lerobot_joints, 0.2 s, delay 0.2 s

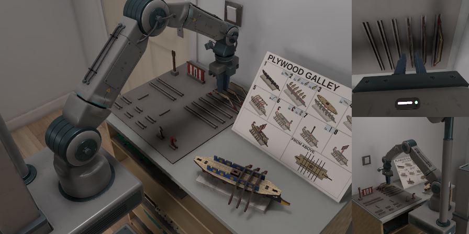R joints -3 45 -6 80 5 56 89, 662 -4 84, -1 0 -100, 100 -5 -1, 20. Torso joints 529. Base. Camera -158 -674 840, 50 58 -65, 73 -68 -5
{"j1.pos": -3.2, "j2.pos": 44.5, "j3.pos": -5.7, "j4.pos": 80.0, "j5.pos": 4.6, "j6.pos": 56.2, "j7.pos": 89.2, "grip.pos": 18, "t1.pos": 529.2, "forward.pos": 0.0, "left.pos": 0.0, "turn_left.pos": 0.0}

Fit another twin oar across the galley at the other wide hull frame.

{"j1.pos": -3.1, "j2.pos": 45.0, "j3.pos": -5.6, "j4.pos": 80.2, "j5.pos": 4.7, "j6.pos": 55.1, "j7.pos": 89.1, "grip.pos": 18, "t1.pos": 529.2, "forward.pos": 0.1, "left.pos": 0.0, "turn_left.pos": 0.0}
